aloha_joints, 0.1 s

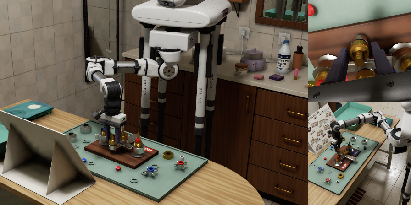R joints 60 93 -88 104 -86 91 56, 731 -67 97, 0 1 -100, -21 -98 -1, 39. Torso joints 606. Base. Camera 2271 661 935, -88 -31 -36, -35 94 3
[1.052, 1.629, -1.530, 1.819, -1.494, 1.590, 0.984, 0.36, 0.606, 0.000, 0.000, 0.000]

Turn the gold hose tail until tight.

[1.054, 1.621, -1.523, 1.821, -1.500, 1.595, 0.539, 0.36, 0.606, 0.000, 0.000, 0.000]
